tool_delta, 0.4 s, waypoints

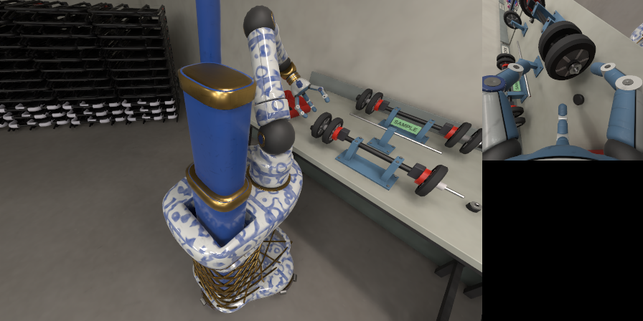R 351 421 819, 61 56 -57, -47 83 31, 102, tips 0 -63 147, 49 28 147, -50 29 147. Base. Camera 1357, 3 68 73, 100 -5 0

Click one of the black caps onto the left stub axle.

R489510507483491485470t500513500i484491500m516491500 B500500500
